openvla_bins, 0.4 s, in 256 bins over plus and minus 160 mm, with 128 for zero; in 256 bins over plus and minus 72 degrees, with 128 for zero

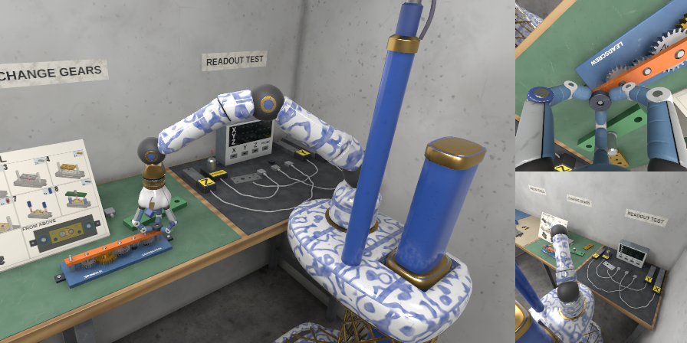R -297 169 1060, -8 89 45, -91 -25 34, 28, tips 0 -24 133, 18 10 133, -19 10 133. Base. Camera 704, 7 -89 -45

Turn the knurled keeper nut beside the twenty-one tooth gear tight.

125 126 131 125 166 147 15 128 140 122 114 120 116 143 120 117 128 128 128
